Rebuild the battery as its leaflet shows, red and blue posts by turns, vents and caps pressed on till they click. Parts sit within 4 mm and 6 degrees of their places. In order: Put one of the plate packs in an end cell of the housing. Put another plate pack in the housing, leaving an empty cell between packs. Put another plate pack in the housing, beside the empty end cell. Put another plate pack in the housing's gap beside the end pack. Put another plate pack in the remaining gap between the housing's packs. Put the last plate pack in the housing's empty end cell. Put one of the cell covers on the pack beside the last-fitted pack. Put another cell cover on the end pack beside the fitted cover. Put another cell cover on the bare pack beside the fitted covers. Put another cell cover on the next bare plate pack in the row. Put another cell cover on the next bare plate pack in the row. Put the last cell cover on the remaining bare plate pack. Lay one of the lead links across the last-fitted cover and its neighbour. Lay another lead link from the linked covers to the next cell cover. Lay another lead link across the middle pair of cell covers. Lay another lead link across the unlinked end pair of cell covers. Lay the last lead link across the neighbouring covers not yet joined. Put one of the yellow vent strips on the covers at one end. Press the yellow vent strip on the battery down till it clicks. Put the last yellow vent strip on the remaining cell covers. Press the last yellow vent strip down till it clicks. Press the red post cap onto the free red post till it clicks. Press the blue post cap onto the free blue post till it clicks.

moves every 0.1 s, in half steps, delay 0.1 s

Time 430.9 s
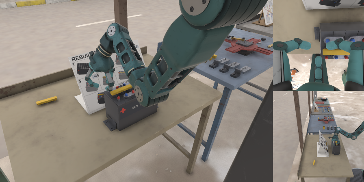C535 R462617425501600499600499508042t500471637i525515636m474515637e511584374

R406550470502506501500
R408552473501506503500
R409552473501506503500
R413552475501506503500
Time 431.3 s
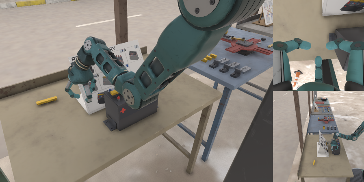C535 R441628419501600500600499504042t500470637i525515636m474515637e502583371

R420548475
R433540480501504503500
R450530485
R471518491
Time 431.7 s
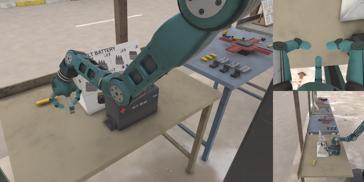C535 R425637414501600500600499500042t500470637i525515636m474515637e493579370

R488506498
hold
hold
hold
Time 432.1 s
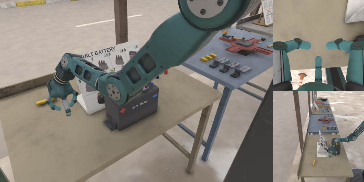C535 R423639413500600500600500500042t500470637i525515636m474515637e491578370

B506500501
B516500503
B528500505
B538500507
